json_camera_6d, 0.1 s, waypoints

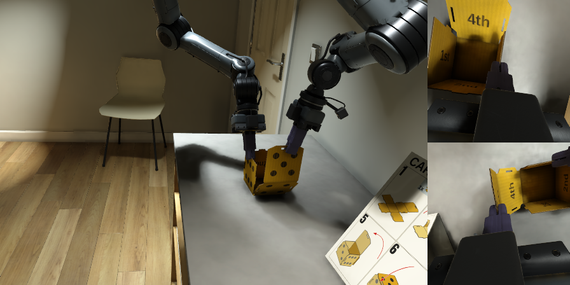R 205 17 963, -32 89 31, -21 -39 90, 1. L 110 39 1094, 5 99 -15, -97 2 -22, 1. Base. Camera 551, 7 -92 -39
{"right": {"position": [0.205, 0.017, 0.963], "rotation": [-0.924, -0.222, -0.312, -0.210, -0.388, 0.897], "gripper": 0.001}, "left": {"position": [0.110, 0.039, 1.094], "rotation": [0.217, -0.159, -0.963, -0.975, 0.019, -0.223], "gripper": 0.001}, "base": [0.000, 0.000, 0.000]}

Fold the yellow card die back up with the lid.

{"right": {"position": [0.198, -0.020, 0.996], "rotation": [-0.925, -0.213, -0.315, -0.214, -0.394, 0.894], "gripper": 0.000}, "left": {"position": [0.108, 0.042, 1.095], "rotation": [0.217, -0.140, -0.966, -0.975, 0.017, -0.221], "gripper": 0.000}, "base": [0.000, 0.000, 0.000]}
